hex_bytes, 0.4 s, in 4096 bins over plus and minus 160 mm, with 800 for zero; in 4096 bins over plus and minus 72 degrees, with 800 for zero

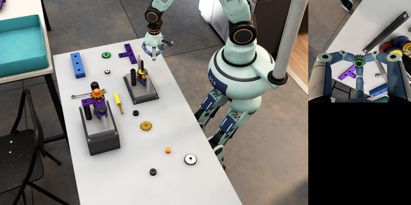R 4 1034 1233, -1 100 0, -85 -1 -52, 23, tips 0 -20 131, 16 9 131, -16 10 131. Base. Camera 1147, 0 75 67, 100 -1 0

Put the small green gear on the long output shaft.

9FFAFA570802800911F22800800800800800800800800800800800800
